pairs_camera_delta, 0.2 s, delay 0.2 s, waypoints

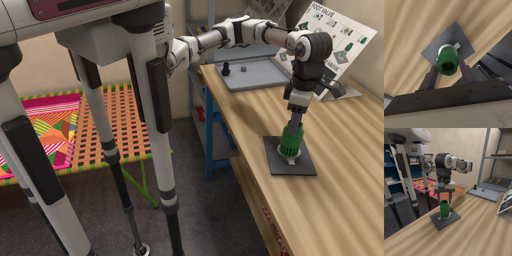R 295 -13 796, 4 79 61, -48 55 -68, 53. Base. Camera 621, -4 -79 -62

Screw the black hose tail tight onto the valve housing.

position x=-10 y=-46 z=+8 rotation rx=-0.3 ry=-6.8 rz=-5.2 grip=-10 | base forward=+0 left=-1 turn_left=+0.0
